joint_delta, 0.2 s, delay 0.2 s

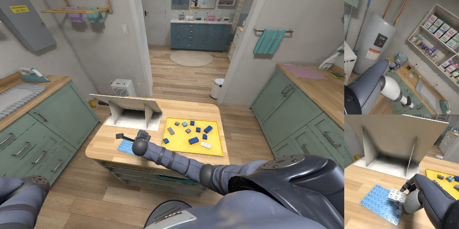R joints 18 2 -47 95 -20 -78 93, 531 30 85, 26 38 -89, 82 -57 0, 15, tips 15 26 124, 15 67 125, 6 45 63, -10 42 56, -22 42 51. L joints 53 16 32 133 -31 -102 64, 414 561 569, 89 35 -29, 38 -93 4, 96, tips 15 12 123, 21 -106 124, 4 -106 125, -13 -107 122, -28 -104 102. Torso joints 865. Base. Head -23 47. Camera 124 -30 706, 63 -26 -74, -38 -92 0

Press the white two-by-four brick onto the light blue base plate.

R519459453385448513617485t501516496i502485495m500500500r500500500l500500500 L500500500501500499499500 B500500500
